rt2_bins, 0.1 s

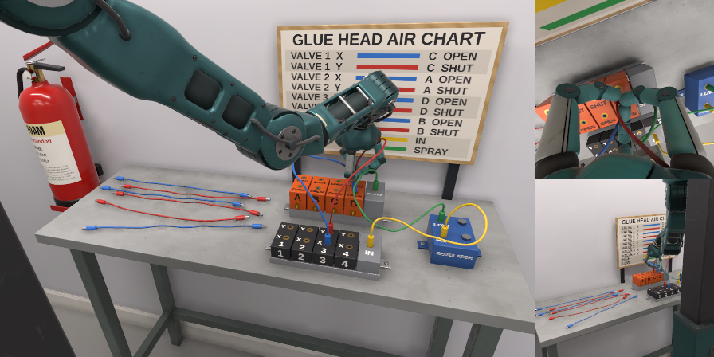R 602 -230 101, 13 -11 -98, -68 -73 -1, 4, tips 0 -15 135, 1 1 133, -13 7 132. Base. Camera -189 -326 534, 80 35 -48, 37 -93 -5

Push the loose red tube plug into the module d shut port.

0 128 128 126 128 128 128 255 128 128 128 127 127 128 128 128 128 128 128 128
